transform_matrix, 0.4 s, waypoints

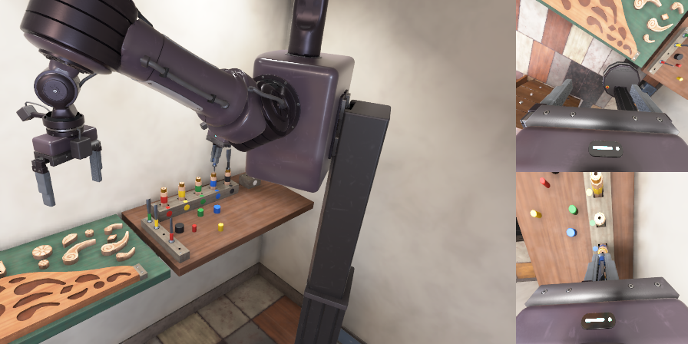R 467 -418 182, 9 19 -98, 91 -42 0, 11. L 427 306 400, 0 0 -100, 0 -100 0, 110. Base. Camera -122 764 765, 28 -86 -43, -93 -36 9
right matrix: 0.410 0.908 0.085 0.467 0.889 -0.419 0.187 -0.418 0.205 -0.001 -0.979 0.182; gripper: 0.011
left matrix: 1.000 0.000 -0.002 0.427 0.000 -1.000 0.001 0.306 -0.002 -0.001 -1.000 0.400; gripper: 0.110
base: 0.000 0.000 0.000

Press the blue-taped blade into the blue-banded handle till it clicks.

right matrix: 0.403 0.911 0.089 0.468 0.891 -0.413 0.188 -0.416 0.208 0.004 -0.978 0.182; gripper: 0.000
left matrix: 1.000 0.000 -0.003 0.427 0.000 -1.000 0.000 0.306 -0.003 0.000 -1.000 0.400
